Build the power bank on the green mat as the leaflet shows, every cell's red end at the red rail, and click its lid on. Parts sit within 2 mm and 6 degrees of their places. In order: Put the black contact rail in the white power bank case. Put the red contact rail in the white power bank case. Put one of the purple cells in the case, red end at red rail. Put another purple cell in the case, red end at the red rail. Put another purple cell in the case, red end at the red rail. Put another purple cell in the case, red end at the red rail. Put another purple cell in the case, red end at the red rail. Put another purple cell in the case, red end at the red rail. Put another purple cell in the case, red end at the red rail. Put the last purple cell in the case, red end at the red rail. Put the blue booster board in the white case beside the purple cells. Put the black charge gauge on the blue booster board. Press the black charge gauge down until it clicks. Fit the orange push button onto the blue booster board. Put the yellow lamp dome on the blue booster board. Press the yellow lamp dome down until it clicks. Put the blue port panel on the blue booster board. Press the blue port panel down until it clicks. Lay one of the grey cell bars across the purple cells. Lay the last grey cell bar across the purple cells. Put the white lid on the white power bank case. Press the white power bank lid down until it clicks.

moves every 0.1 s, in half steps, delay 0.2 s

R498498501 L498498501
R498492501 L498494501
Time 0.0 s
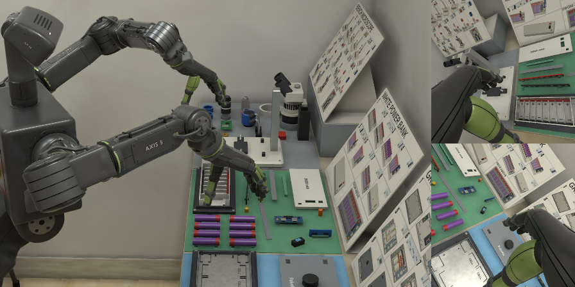C525 R505683588499600501588500548096t515488623i521606624m504606625r487607622l472604602e427642527 L489672688500600500412500452096t515512623i521394624m504394625r487393622l472396602e422639736

R498480501e500484500 L498482501e502482499
R498466501e500466500 L498464501e502464499
R500452503e500456500 L498452501e500454497
R497448503e501458502 L497450503e500456497
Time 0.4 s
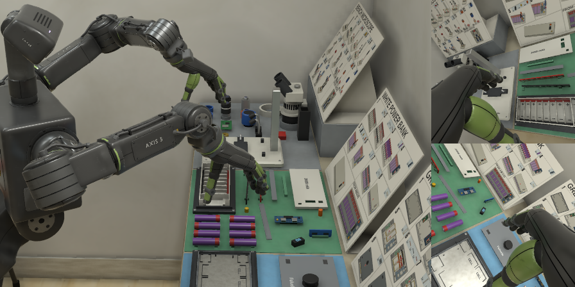C525 R505680588499600501588500548096t515488623i521606624m504606625r487607622l472604602e427641527 L489669688500600501412500452096t515512623i521394624m504394625r487393622l472396602e422638736

R498450501e500460500 L497452503e500458497
R498456501e500462500 L498456501e500460497
R498462501e500464500 L498460501e502462499
R498460501e500462500 L498460501e502462499
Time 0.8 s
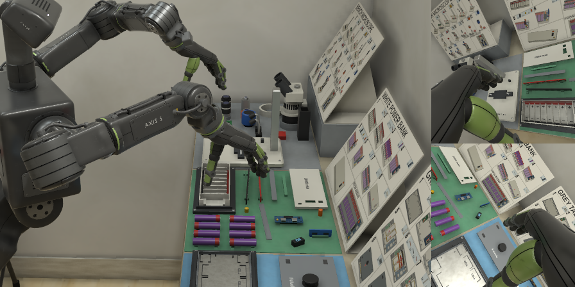C525 R505669588499600501588500548096t515488623i521606624m504606625r487607622l472604602e427632528 L489658688500600500412500452096t515512623i521394624m504394625r487393622l472396602e422628736

R498464501e499462498 L498466501e503464500
R498478501e499470498 L498480501e503472500
hold
hold
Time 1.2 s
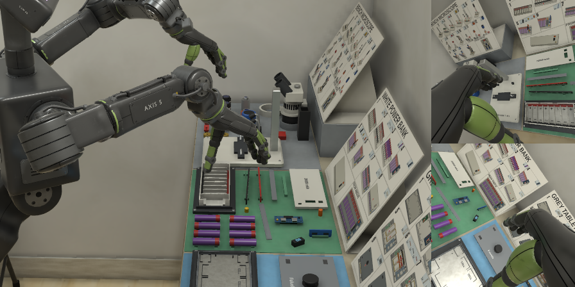C525 R506662588499600501588500548096t515488623i521606624m504606625r487607622l472604602e427623527 L489651688500600501412500452096t515512623i521394624m504394625r487393622l472396602e422620736

hold
hold
hold
B502503497
B507512489
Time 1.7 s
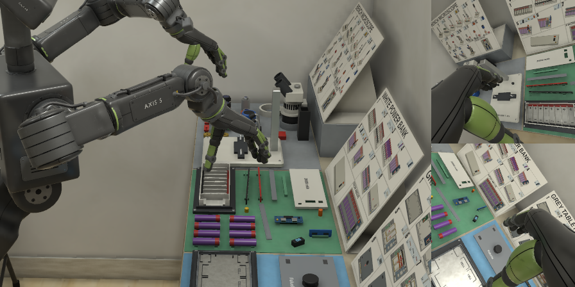C525 R506662588499600501587500548096t515488623i521606624m504606625r487607622l472604602e427622527 L489651688500600501412500452096t515512623i521394624m504394625r487393622l472396602e422618736

B513524478
L498500513 B519535469
B525544461
B529550455
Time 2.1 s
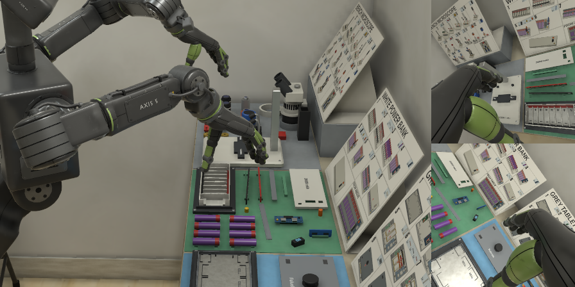C525 R504662588499600501589500545096t515488623i521606624m504606625r487607622l472604602e423621532 L490651688500600501411501455096t515512623i521394624m504394625r487393622l472396602e425618741

B531553451
B532552451
B530550453
B527546457
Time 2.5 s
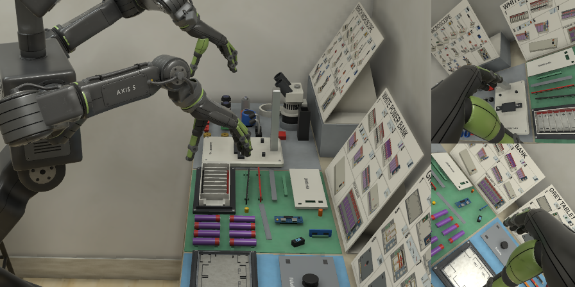C525 R496662599500600500594500533096t515488623i521606624m504606625r487607622l472604602e409621551 L496651700500600500406500467096t515512623i521394624m504394625r487393622l472396602e439619759

B523539464
B517529473
B510518483
hold
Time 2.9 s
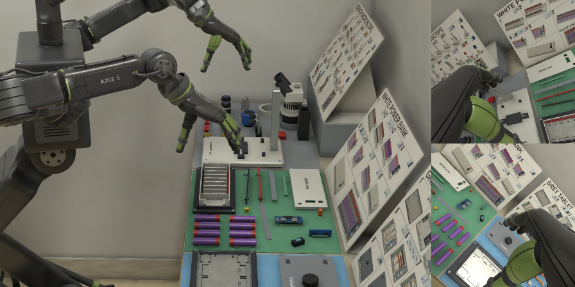C525 R492662607499600501598500521096t515488623i521606624m504606625r487607622l472604602e398622571 L505651707500600500402500479096t515512623i521394624m504394625r487393622l472396602e455618772

hold
hold
hold
hold
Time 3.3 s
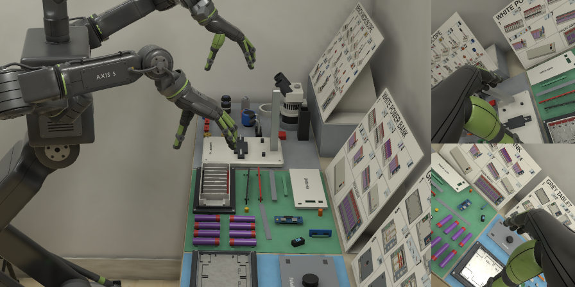C525 R490662609500600501598500518096t515488623i521606624m504606625r487607622l472604602e396622576 L507651709500600500402500482096t515512623i521394624m504394625r487393622l472396602e459618775

hold
hold
hold
R497498500
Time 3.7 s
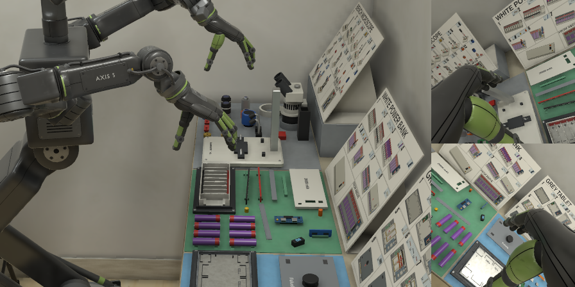C525 R490662609499600501598500518096t515488623i521606624m504606625r487607622l472604602e396621576 L507651708500600500402500482096t515512623i521394624m504394625r487393622l472396602e459618776

hold
hold
Ri499500500m500491500r500498500
Ri497500500m500470494r500475500l501490505
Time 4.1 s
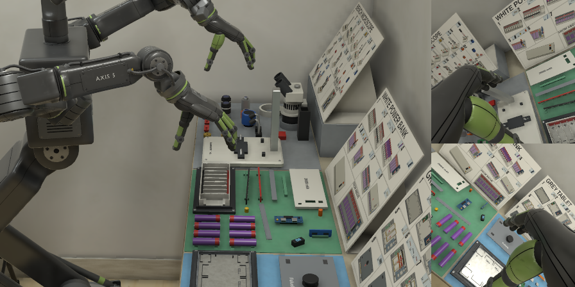C525 R490662608499600501598500518096t515488623i521606624m504606625r487607622l472604602e396621576 L507651708500600501402500482096t515512623i521394624m504394625r487393622l472396602e459618775

R498498501i495500500m501448474r501445484l504460505
Ri495500500m502450454r502441458l507438483
Rm502471458r502463446l506449456
Rr501488463l503477457
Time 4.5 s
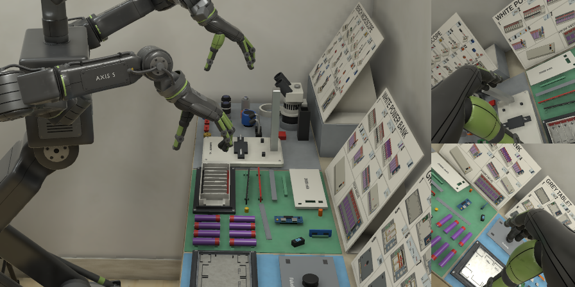C525 R490662609499600501598500518086t515488623i518605624m504573617r488577620l473589609e396621576 L507651708500600500402500482096t515512623i521394624m504394625r487393622l472396602e459618776

Rl500498474
Rm500500498r500501497l500500494
Rm500500499r501501499l501500498
Rl501500498
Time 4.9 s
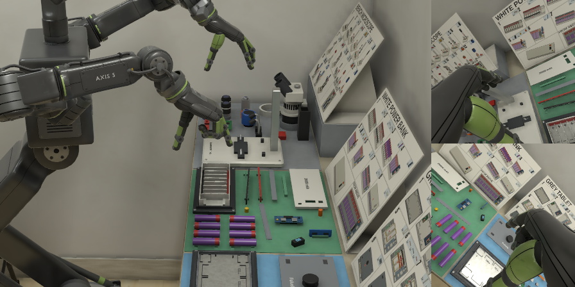C525 R490662608499600501598500518072t515488623i515605624m506544575r490540568l478538563e396621576 L507651708500600500402500482096t515512623i521394624m504394625r487393622l472396602e459618776

Rr500500499e506520492
Re513544481
R498498501e519554479
Re520548483
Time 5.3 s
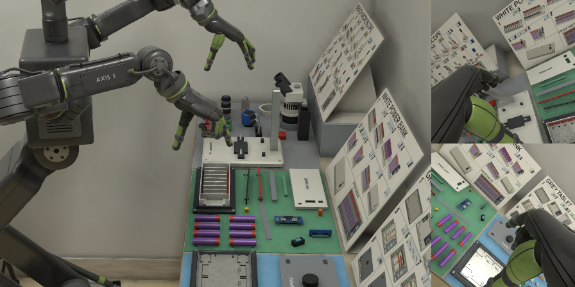C525 R490662609499600501598500518072t515488623i515605624m506544575r490540566l479539560e397623575 L507651708500600500402500482096t515512623i521394624m504394625r487393622l472396602e459619776

Re521550485
Re521546487
Re521542490
R498498501e523538493
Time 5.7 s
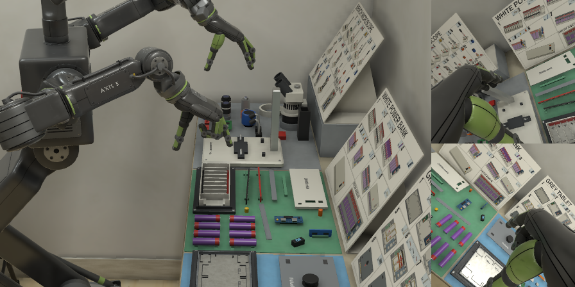C525 R490662608500600501598500518072t515488623i515605624m506544575r490540566l479539560e401634571 L507651708500600500402500482096t515512623i521394624m504394625r487393622l472396602e459618776

Re519534494
Re515530495
R497498503e513526497
R497498503e513526497
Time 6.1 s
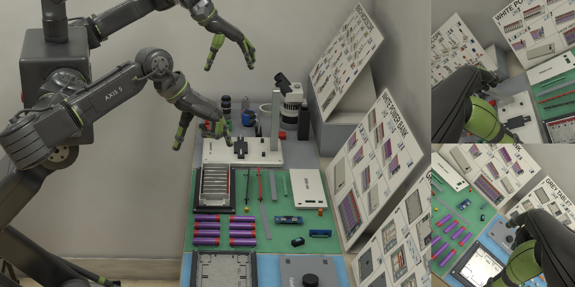C525 R490662608500600501598500518072t515488623i515605624m506544575r490540566l479539560e405643570 L507651708500600500402500482096t515512623i521394624m504394625r487393622l472396602e459618776

R500500506t500506502i500488502e514520498 L498498504
R503506516500502500500t500512502i500483502e513508500 L499498514
R506512529t500511501i500485501e514498501 L499498530
R513516542500502500500t500511500i500489500 L499498551
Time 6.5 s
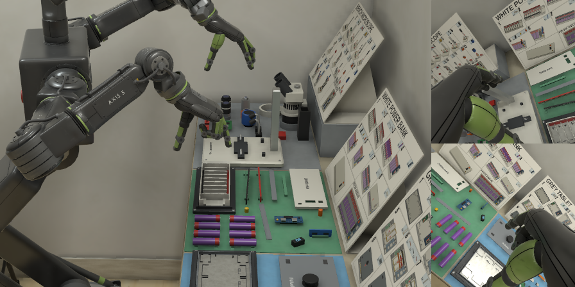C525 R491662609500600501598500518065t515491624i515598625m506544575r490540566l479539560e408648569 L507651709500600500402500482096t515512623i521394624m504394625r487393622l472396602e459619776

R516522549500504500500t500509499i500489500 L499500569
R520528560500506497500t500510500i500489500 L500498582
R522532565500506497500t500511500i500489500 L499498585
R525536571500508497500t500511500i500488500 L500498579
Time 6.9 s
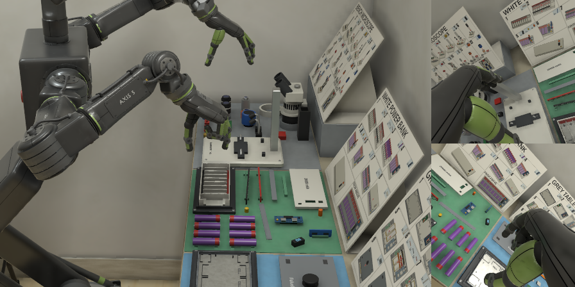C525 R494667618500600501599500515042t515506624i515581626m506544575r490540566l479539560e414648569 L507651720500600500402500482096t515512623i521394624m504394625r487393622l472396602e456620784

R524538574500510497500t500510500i500487500 L499498569
R526540576500510497500t500509500i501488500 L499498551e478504535
R526540576499508496500t500510500i500493500 L499498533
R526538576499508496500t500511500i500496500 L497496515
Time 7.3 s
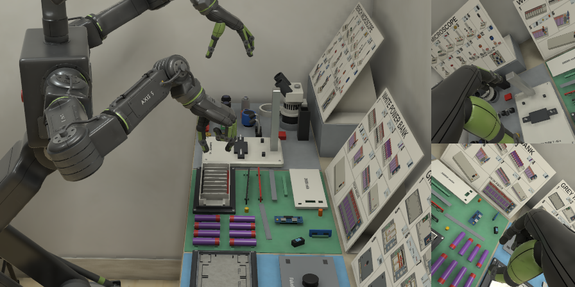C525 R499676633502600501600498509022t515518625i515566626m506544574r490540566l479539560e428650571 L507651737500600500402500482096t515512623i521394624m504394625r487393622l472396602e451624798

R524538577500510497500t500505500
R524538577500510497500t501511497i502487496m500500498r500500499l500501499e584522549 L497498503
R526538576499510496500t500505500i500500499m500500499r500500501l500501500e581520557
R525538578499510496500t500509497i501493497m500500499r500500499l500500499e579520564
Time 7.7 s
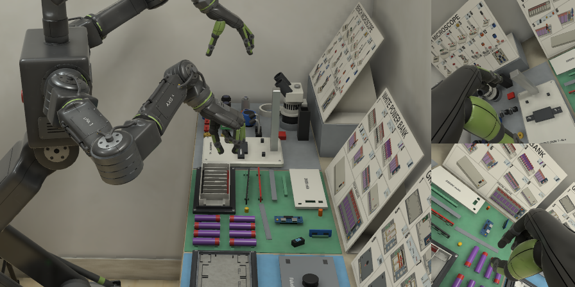C525 R505685650504600501600496502009t515528625i516560626m506544574r490540566l479539560e447656579 L507651739500600501402500482096t515512623i521394624m504394625r487393622l472396602e449624801

R524540577499510496500t501515495i502487495m500500497r500500497l500500497e572524565
R526538576499510496500t499498501i499505502m500500501r500500501l501500500e567524572
R524538574499510496500r500500502l500500501
R523540573500508497500m500500502r500500502
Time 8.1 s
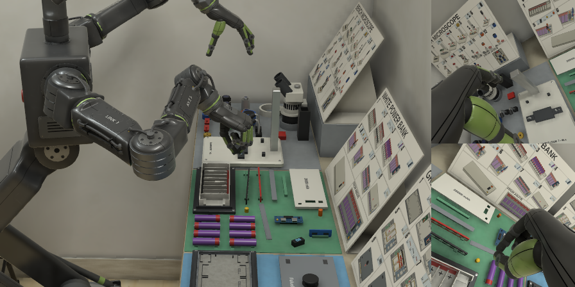C525 R512694666506600500600494494000t516539622i517550622m506544572r490540564l479539558e463661592 L507651740500600501402500482096t515512623i521394624m504394625r487393622l472396602e449624801

R522544568500508497500m500500501
R517546557500508497500
R514550546499506498500
R509550532499504498500
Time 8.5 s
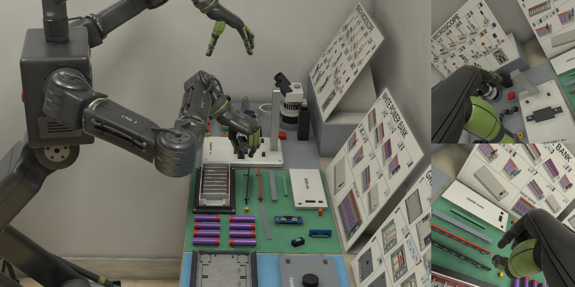C525 R517703682508600499599492488004t515533624i515560626m506544574r490540566l478539559e475667608 L507651740500600501402500482096t515512623i521394624m504394625r487393622l472396602e449624801

R506546522500504497500
R502542511
R500536506e498514507
R498528501e497508500
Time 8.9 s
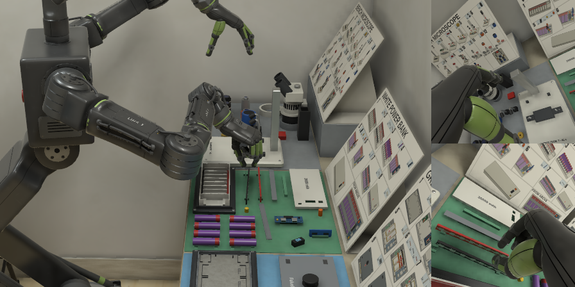C525 R519714688509600498598491484004t515533625i515560626m506544575r490540566l478539559e478673616 L507651740500600501402500482096t515512623i521394624m504394625r487393622l472396602e449624801

R499520498
R497512500
hold
hold
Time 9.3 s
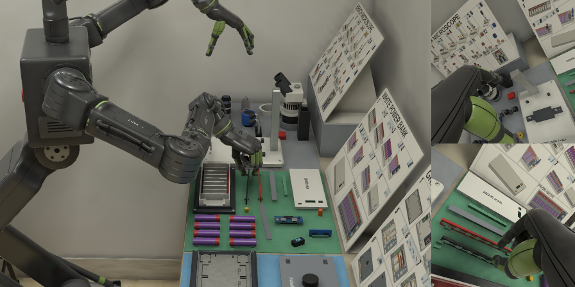C525 R519720688509600499598491484004t515533625i515560626m506544575r490540566l478539559e477676617 L507651740500600500402500482096t515512623i521394624m504394625r487393622l472396602e449624801

hold
hold
hold
R497494500 L496496501
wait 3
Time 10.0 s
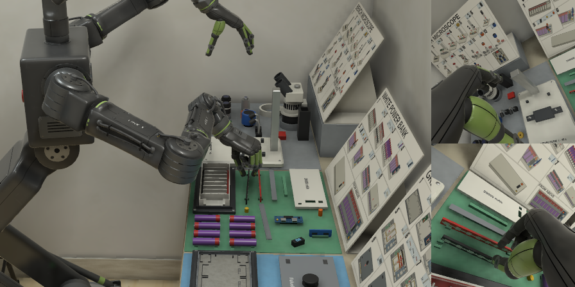C525 R519720689509600499598491484004t515533625i515560626m506544575r490540566l478539559e477676617 L507651740500600500402500482096t515512623i521394624m504394625r487393622l472396602e449624801

R497510503
R495522504
R495530504
R496530501
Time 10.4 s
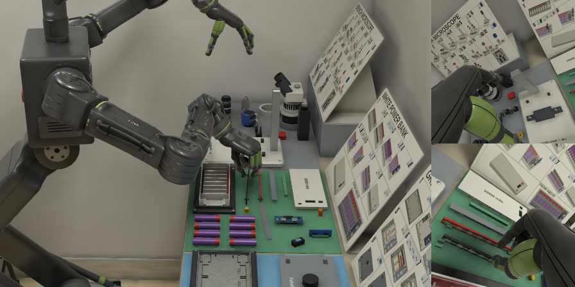C525 R519722689509600499598491484004t515533625i515560626m506544575r490540566l478539559e477677617 L507651740500600500402500482096t515512623i521394624m504394625r487393622l472396602e449623801

R497524500500500497500
R498516501
R498508501
hold
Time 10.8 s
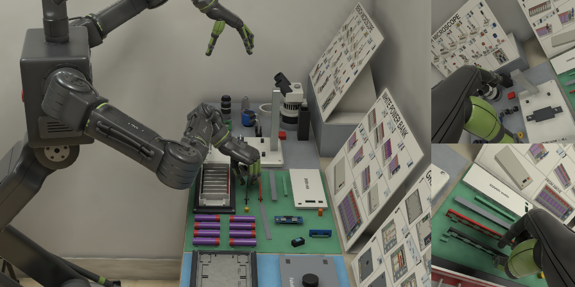C525 R519728689510599499598490484004t515533625i515560626m506544575r490540566l478539559e476680617 L507651740500600500402500482096t515512623i521394624m504394625r487393622l472396602e449623801

hold
Rt501506500i501494500
hold
Rt500506500i501493500
Rt500505500i501494500
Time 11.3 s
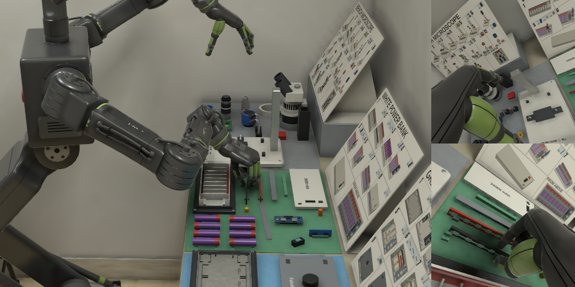C525 R519729689510599499598490484001t515535625i516558626m506544575r490540566l478539559e476681618 L507651740500600500402500482096t515512623i521394624m504394625r487393622l472396602e449623801

Rt500501499i500496499
Rt501505498i501494498m500500499r500500499
Rt501510496i501490496m500500497r500500497l501500498
R497498500t501513495i502488495
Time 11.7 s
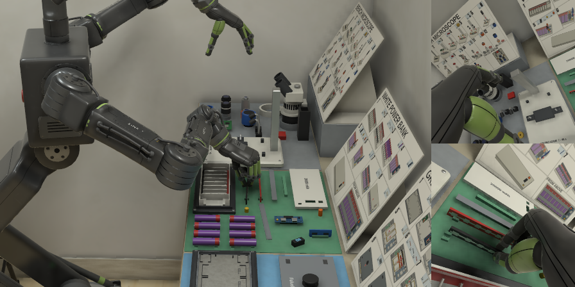C525 R519729689510599499598490484000t515538625i516554626m506544575r490540566l478539559e476681618 L507651740500600500402500482096t515512623i521394624m504394625r487393622l472396602e449623801

Rt501512496m500500497r500500497l501501497
Rm500500497r500500497
Rm500500497r500500497l501500498
R497490500m500500497r500500497l500500498
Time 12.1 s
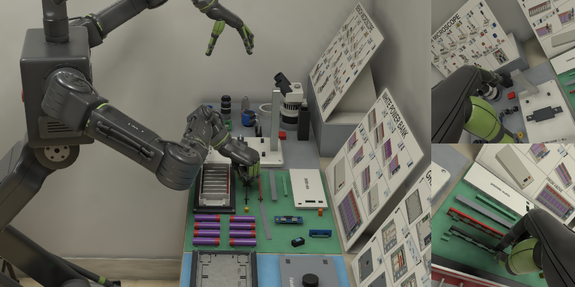C525 R519729689510599499598490484000t515539624i516553626m506544571r490540563l479539557e475681618 L507651740500600500402500482096t515512623i521394624m504394625r487393622l472396602e449623801

R497474500
R490458501m500500497r500501497l500500498e508478501
R477448501
R454450502497498500500m500500497r500501498l500501498
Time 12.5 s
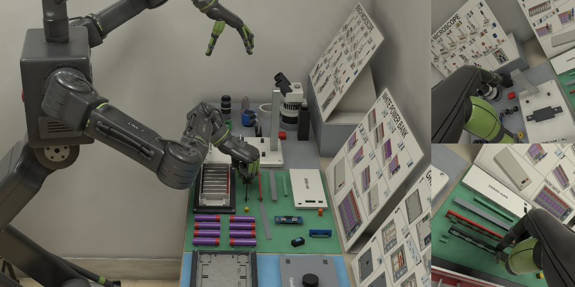C525 R518725689510599499598490484000t515539624i516553625m506544568r490540560l479540554e476680617 L507651740500600500402500482096t515512623i521394624m504394625r487393622l472396602e449623801

R427462505496496501500
R415478505496494501500m500501497r500501498
R415492505496494501500e502506511
R423500506496496501500r499501499l500501499e504508517
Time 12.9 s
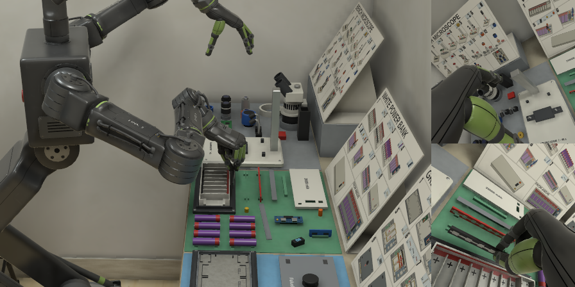C525 R507716689510599497598489486000t515539624i516553625m506544564r490541557l478541552e477676617 L507651740500600500402500482096t515512623i521394624m504394625r487393622l472396602e449623801

R435504504497496500500e504506517
R449510502e505500512
R466514503e505498512
R479512503498500501500e505498506
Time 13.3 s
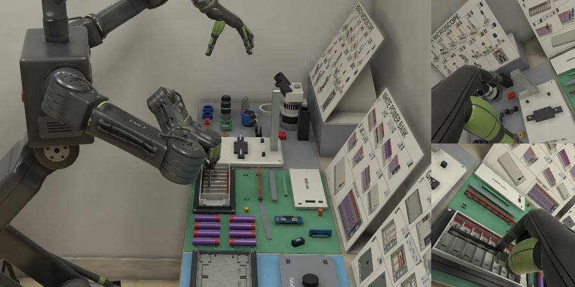C525 R493716690511599495599489489000t515539624i516553625m506545563r490542556l478542551e477678620 L507651740500600500402500482096t515512623i521394624m504394625r487393622l472396602e449624801

hold
hold
hold
R500504500500500503500
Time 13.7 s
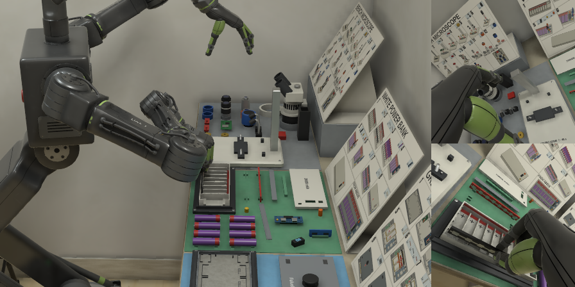C525 R488719690510599495599489490000t515539624i516553625m506545563r490542556l478542551e478678621 L507651740500600500402500482096t515512623i521394624m504394625r487393622l472396602e449623801

R500510500
R500508503500500503500
R498504504
R497504503503500500500
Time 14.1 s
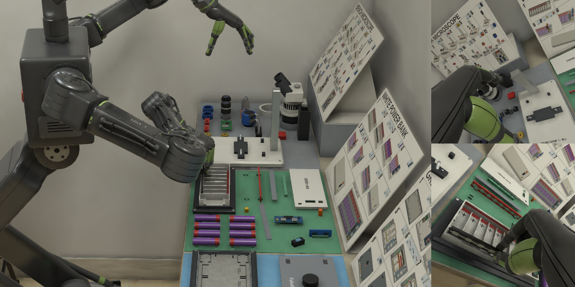C525 R488721690509599495599491490000t515539624i516553625m506545563r490542556l478542551e478678621 L507651740500600500402500482096t515512623i521394624m504394625r487393622l472396602e449623801

R496504498504500499500
R496504498507500499500
R496504498
R496504498503500500500
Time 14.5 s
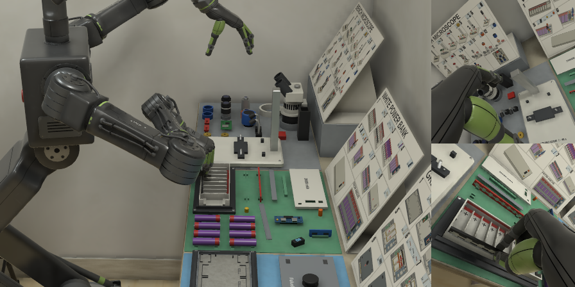C525 R488722691508600497599491490000t515539624i516553625m506545563r490542556l478542551e478679621 L507651740500600500402500482096t515512623i521394624m504394625r487393622l472396602e449623801

R497502500
hold
hold
Rt501506498i501494498
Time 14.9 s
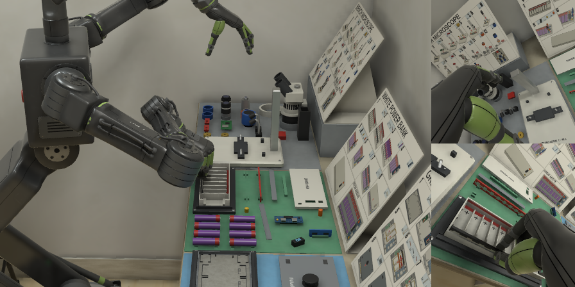C525 R487723691508600499599492490000t515539624i516553625m506545563r490542556l478542551e477680619 L507651740500600500402500482096t515512623i521394624m504394625r487393622l472396602e449623801

Rt501500500i500499500
Rt500498500i500502500
R500492500t500496500i500504500
R500474500t500494500i499507499m500500502r500499502l500499501
R500452500m500497504r501497503l500500503e515462503
R511434501t500498500i499504500m500500505r500499506l500499504e525424505
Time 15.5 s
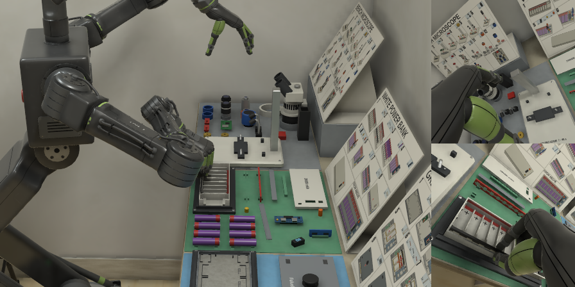C525 R488722691508600499599492490000t515537624i516555626m506545563r490542556l478542551e477680619 L507651740500600500402500482096t515512623i521394624m504394625r487393622l472396602e449623801

R530422501m500498505r500500504e524398498 L497498500
R562432502500500500500m500500507r500500503l501498504e512408487
R592450502r500500502e501440483
R609474504r500500502l501499503e498476489
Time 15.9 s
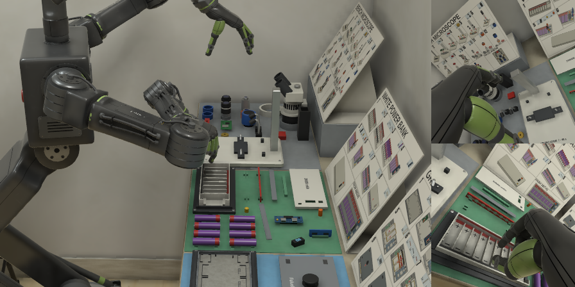C525 R491710691509600499599491490005t515533624i515561625m507544568r490540561l478541555e481665619 L507651740500600500402500482096t515512623i521394624m504394625r487393622l472396602e449623801

R612494504502500499500m500501502r500500502e500492500
R600516503r500500502l500500502e501510504
R582532503r500500502e501530507
R555546503e501534510
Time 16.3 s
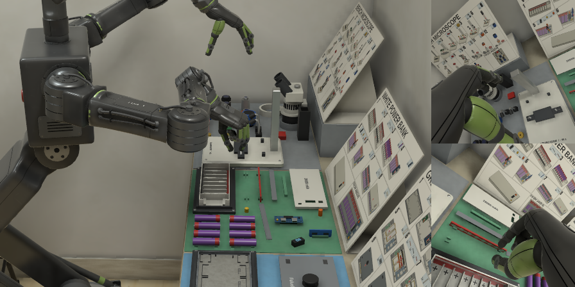C525 R513703692508600499599492490005t515533624i515561625m507543573r490540564l479539559e481657618 L507651740500600500402500482096t515512623i521394624m504394625r487393622l472396602e449623801

R530554501e499532508
R510550499500500497500e497526503
R500538500
R498520501
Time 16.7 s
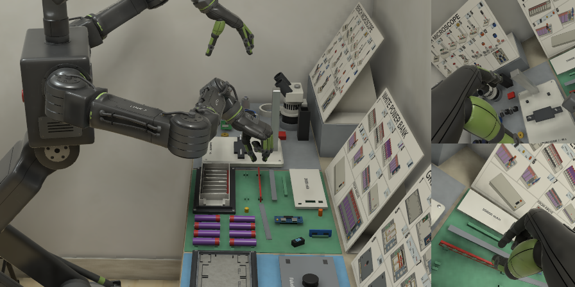C525 R527712692508600499599492490005t515533624i515561625m507544574r490540566l478539560e481663619 L507651740500600500402500482096t515512623i521394624m504394625r487393622l472396602e449623801

hold
hold
hold
R497514500
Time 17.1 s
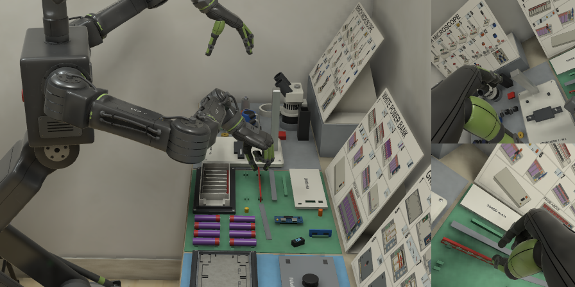C525 R527718692509600500599491490005t515533624i515561625m507544574r490540566l478539560e481665620 L507651740500600500402500482096t515512623i521394624m504394625r487393622l472396602e449623801

R497530500499498498500
R497538500
R498536501
R497530500
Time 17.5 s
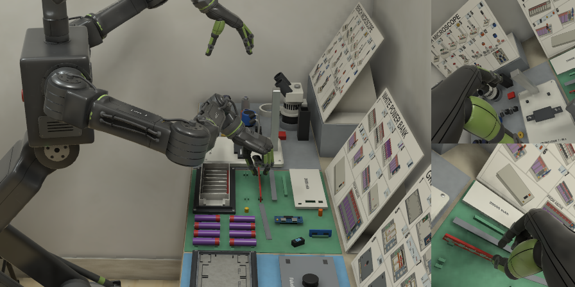C525 R527722692510600499599490490005t515533624i515561625m507544574r490540566l478539560e481667620 L507651740500600500402500482096t515512623i521394624m504394625r487393622l472396602e449623801

R497522500
R497510500
hold
hold
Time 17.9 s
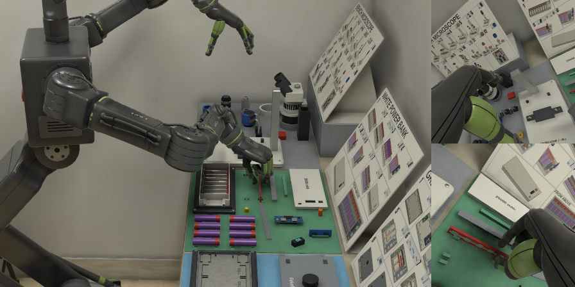C525 R527729692510600499599490490005t515533624i515561625m507544574r490540566l478539560e480671620 L507651740500600500402500482096t515512623i521394624m504394625r487393622l472396602e449623801

hold
Rt500504500i501495500
hold
Rt500504500i501495500
Rt500504500i500495500
Rt500504500i500495500
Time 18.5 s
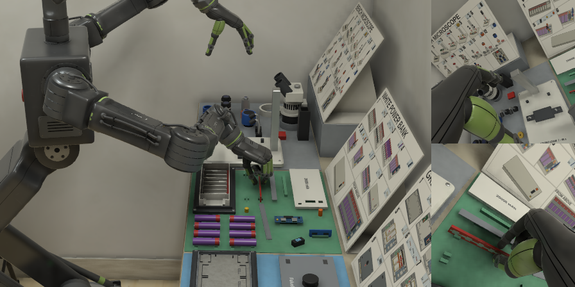C525 R527729693510600499599490490000t515535624i516558626m507544574r490540566l478539560e480671621 L507651740500600500402500482096t515512623i521394624m504394625r487393622l472396602e449623801

Rt500504500i501495500
Rt500502499i501496498
Rt500506498i501492497m500500498r500500498l501500498
Rt501511495i501489495m500500497r500500497
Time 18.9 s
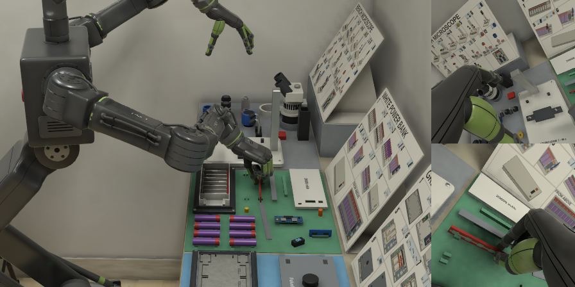C525 R527729693510600499599490490000t515538625i516555626m507544574r490540566l478539560e480671621 L507651740500600500402500482096t515512623i521394624m504394625r487393622l472396602e449623801

Rt501513495i501492496m500500497l501500497
Rt502514495i502493496m500500497r500500497
Rt501512496m500500497r500500497l501500497
Rt502512496i502491496m500500497
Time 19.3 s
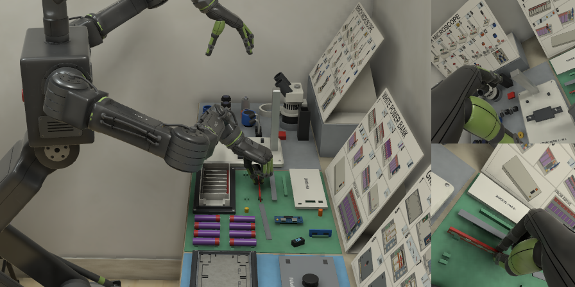C525 R527729692510600499599490490000t515537624i517551625m507544572r490540563l479539558e480671621 L507651740500600500402500482096t515512623i521394624m504394625r487393622l472396602e449623801

Rt501510497m500500497r500500497l500500498
Ri501489496m500500497l500500498
R500488500
R497474500m500500497r500501498l500501498e504482499
